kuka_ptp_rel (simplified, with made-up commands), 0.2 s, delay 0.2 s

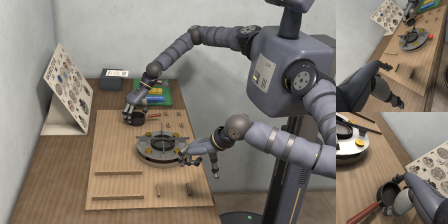R joints 64 66 -87 103 63 -37 19, 537 -286 896, 0 0 -100, 89 46 0, 72, tips 15 4 124, 24 91 126, 6 91 125, -10 40 66, -21 39 59. L joints 27 75 -27 124 83 -61 -7, 438 274 1022, 0 0 -100, -70 72 0, 96, tips 15 9 124, 23 -102 126, 6 -104 125, -10 -40 66, -22 -39 59. Torso joints 756. Base. Camera 798 1145 1732, -24 -84 -48, -97 24 5

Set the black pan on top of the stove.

R: PTP_REL {A1 0.13, A2 0.10, A3 0.08, A4 0.15, A5 0.15, A6 -0.18, A7 -0.06}
R: GRIP(54.7)
R: SET_thumb({thumb_x 0.1, thumb_y 1.9, thumb_z -0.9})
R: SET_index({index_x 0.0, index_y -1.8, index_z -0.1})
R: SET_middle({middle_x -0.2, middle_y -2.4, middle_z -0.2})
R: SET_ring({ring_x 0.0, ring_y -0.1, ring_z -2.5})
R: SET_little({little_x 0.8, little_y 0.1, little_z -1.3})
L: GRIP(95.5)
